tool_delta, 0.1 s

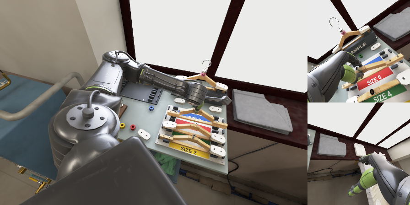R 517 241 154, 0 100 0, 81 0 59, 96, tips 15 -12 123, 21 106 124, 4 106 125, -13 107 122, -28 104 102. L 208 512 415, 10 99 -3, -33 1 -94, 10, tips 15 -34 124, 24 -59 125, 6 -59 125, -10 -43 56, -22 -42 51. Base. Head 54 48. Camera 640, 0 74 67, 100 0 0

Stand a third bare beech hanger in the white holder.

R500500500 L500500503500501497490t500494498i499504499m500503499r500501501l500501501 B500500500
